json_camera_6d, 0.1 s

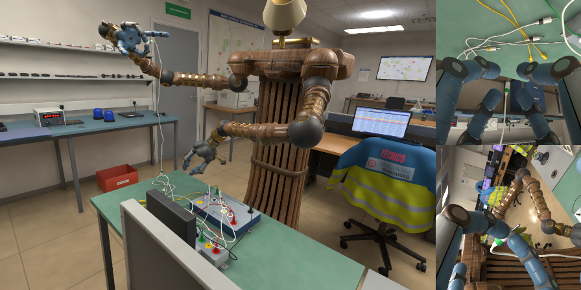R -306 -441 976, 81 41 -42, 3 69 72, 4, tips 0 -11 163, 116 -1 177, 0 12 163, -115 0 177. L -144 121 1160, -62 71 33, 43 66 -62, 38, tips 0 29 179, 28 0 178, 0 -28 179, -28 0 179. Base. Camera 661, 5 -95 -30
{"right": {"position": [-0.306, -0.441, 0.976], "rotation": [-0.581, 0.600, -0.550, 0.026, 0.689, 0.724], "gripper": 0.004, "thumb": [0.000, -0.011, 0.163], "index": [0.116, -0.001, 0.177], "middle": [0.000, 0.012, 0.163], "ring": [-0.115, 0.000, 0.177]}, "left": {"position": [-0.144, 0.121, 1.160], "rotation": [0.653, 0.245, 0.716, 0.428, 0.661, -0.617], "gripper": 0.038, "thumb": [0.000, 0.029, 0.179], "index": [0.028, 0.000, 0.178], "middle": [0.000, -0.028, 0.179], "ring": [-0.028, 0.000, 0.179]}, "base": [0.000, 0.000, 0.000]}

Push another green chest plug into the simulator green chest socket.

{"right": {"position": [-0.306, -0.441, 0.975], "rotation": [-0.581, 0.600, -0.550, 0.026, 0.689, 0.724], "gripper": 0.000, "thumb": [0.001, 0.004, 0.149], "index": [0.116, -0.001, 0.176], "middle": [-0.003, -0.011, 0.142], "ring": [-0.116, 0.000, 0.177]}, "left": {"position": [-0.152, 0.123, 1.171], "rotation": [0.613, 0.229, 0.756, 0.479, 0.654, -0.586], "gripper": 0.041, "thumb": [0.000, 0.031, 0.179], "index": [0.030, 0.000, 0.178], "middle": [0.000, -0.030, 0.179], "ring": [-0.030, 0.000, 0.179]}, "base": [0.000, 0.000, 0.000]}
